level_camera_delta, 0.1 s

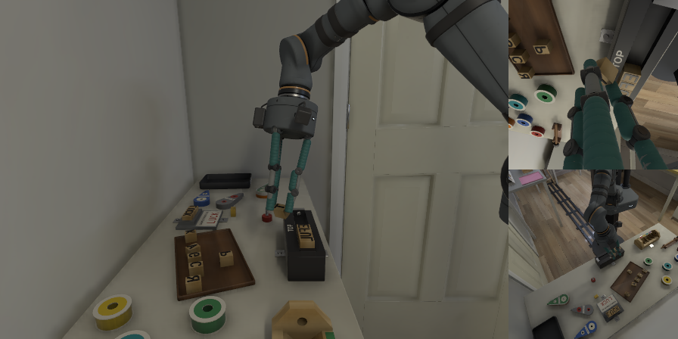R 38 206 532, -19 94 -27, 62 33 72, 30. Base. Camera 320, -1 25 97, 100 4 0

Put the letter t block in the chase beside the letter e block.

R511498501490484504495 B500500500
